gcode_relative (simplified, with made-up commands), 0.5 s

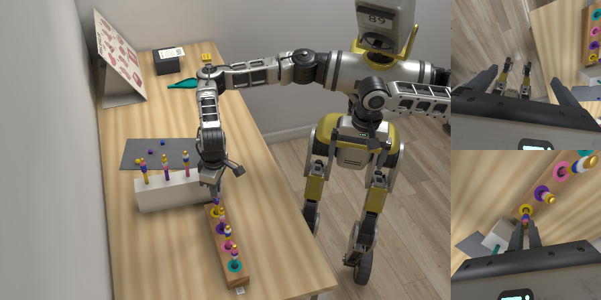R 445 -402 154, 0 0 -100, 100 -6 -1, 12. L 402 -33 340, 0 0 -100, 0 -100 0, 110. Base. Camera 1224 -125 1113, -69 -21 -69, -28 96 -2

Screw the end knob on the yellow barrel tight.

T1 G91 G1 X0.0 Y0.0 Z0.0 A0.0 B0.0 C-16.3 S8.2
